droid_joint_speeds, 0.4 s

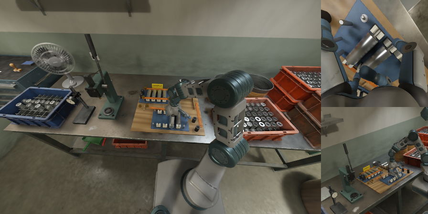R joints 37 -76 20 116 0 44 -50, 467 119 881, 1 0 -100, 2 100 0, 84, tips 0 -126 135, 75 0 160, 0 -24 99, -75 0 160. Torso joints 576. Base. Head 4 50. Camera 16 169 1543, 64 5 -77, 8 -100 0

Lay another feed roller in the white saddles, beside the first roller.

[0.00, 0.00, 0.01, 0.01, 0.00, -0.02, 0.00, 0.48, 0.000, 0.000, 0.000, 0.032, 0.000, -0.002, 0.000, 0.000, 0.000, -0.032, 0.000, -0.002, 0.000, 0.000, 0.000, 0.000, 0.00, 0.00]
